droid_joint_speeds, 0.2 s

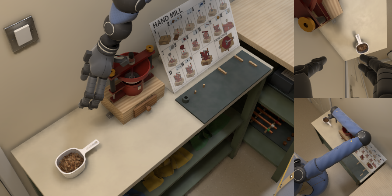R joints 108 30 -114 111 -50 -6 36, 799 9 242, 32 30 -90, -69 72 0, 96, tips 0 -60 176, 15 59 178, -15 58 178. Torso joints 711. Base. Camera 243 515 1095, 34 -53 -78, -84 -55 0

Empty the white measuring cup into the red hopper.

[-0.40, 0.02, -0.07, 0.05, 0.68, -0.43, -0.68, 0.37, 0.000, 0.000, 0.000, 0.000, 0.000, 0.000, 0.000, 0.000, 0.000, -0.001, 0.000, 0.000, 0.00]
